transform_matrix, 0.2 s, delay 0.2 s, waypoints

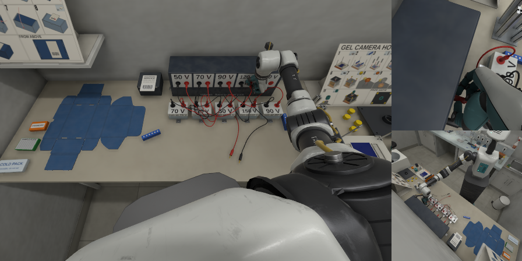R 539 -495 93, 52 31 -80, -36 -77 -53, 3, tips 13 34 105, 18 59 108, 6 45 63, -10 43 56, -22 42 51. Base. Head -20 60. Camera 55 -29 713, 46 -17 -87, -34 -94 0
matrix: 0.779 -0.357 0.515 0.539 -0.558 -0.769 0.312 -0.495 0.285 -0.530 -0.799 0.093; gripper: 0.003; thumb: 0.013 0.034 0.105; index: 0.018 0.059 0.108; middle: 0.006 0.045 0.063; ring: -0.010 0.043 0.056; little: -0.022 0.042 0.051
base: 0.000 0.000 0.000
head: -0.350 1.051

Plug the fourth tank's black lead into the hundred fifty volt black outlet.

matrix: 0.777 -0.361 0.516 0.502 -0.562 -0.767 0.310 -0.497 0.283 -0.531 -0.799 0.133; gripper: 0.010; thumb: 0.016 0.029 0.106; index: 0.017 0.064 0.108; middle: 0.006 0.044 0.073; ring: -0.010 0.041 0.062; little: -0.022 0.039 0.057
base: -0.001 0.000 -0.001
